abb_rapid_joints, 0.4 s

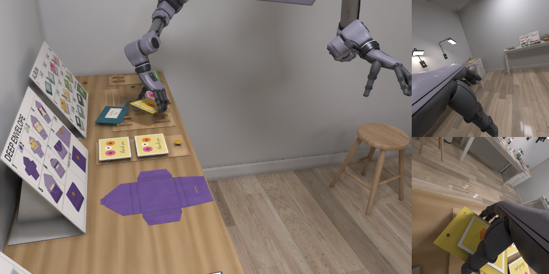R joints -27 51 105 75 -61 -91, 277 -438 71, 16 -17 -97, 3 99 -17, 96, tips 17 -15 122, 26 102 124, 5 102 124, -16 102 121, -42 110 98. L joints -27 6 138 -43 -74 78, 329 400 300, 45 18 -87, -30 -89 -34, 96, tips 15 12 123, 26 -105 124, 5 -106 125, -16 -106 122, -40 -102 103. Torso joints 683. Base. Camera 1531 262 752, -81 -30 -50, -36 93 3
T_ROB_R: MoveAbsJ [-27.3,51.2,105.2,75.0,-60.6,-91.2], vmax, fine, tool0;
T_ROB_R: g_MoveTo 96.0;
T_ROB_R: Set_thumb [16.8,-15.0,122.0];
T_ROB_R: Set_index [25.6,102.3,124.1];
T_ROB_R: Set_middle [5.0,102.0,123.5];
T_ROB_R: Set_ring [-15.7,101.6,121.2];
T_ROB_R: Set_little [-41.6,110.2,97.6];
T_ROB_L: MoveAbsJ [-27.1,5.9,137.7,-43.0,-73.6,77.9], vmax, fine, tool0;
T_ROB_L: g_MoveTo 96.0;
T_ROB_L: Set_thumb [15.0,12.0,123.1];
T_ROB_L: Set_index [25.9,-105.4,124.4];
T_ROB_L: Set_middle [5.0,-106.2,125.3];
T_ROB_L: Set_ring [-16.1,-106.4,121.7];
T_ROB_L: Set_little [-39.7,-102.0,103.2];
Set_torso [683.2];
Set_base [0.0,0.0,0.0];

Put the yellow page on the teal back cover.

T_ROB_R: MoveAbsJ [-30.0,52.6,106.3,75.3,-54.0,-88.2], vmax, fine, tool0;
T_ROB_R: g_MoveTo 87.5;
T_ROB_R: Set_thumb [16.7,-6.3,124.4];
T_ROB_R: Set_index [25.8,99.5,124.7];
T_ROB_R: Set_middle [5.0,99.1,124.4];
T_ROB_R: Set_ring [-15.8,98.7,121.8];
T_ROB_R: Set_little [-41.3,110.5,97.8];
T_ROB_L: MoveAbsJ [-27.1,5.7,137.6,-43.2,-73.5,77.9], vmax, fine, tool0;
Set_base [-0.1,-0.1,0.0];
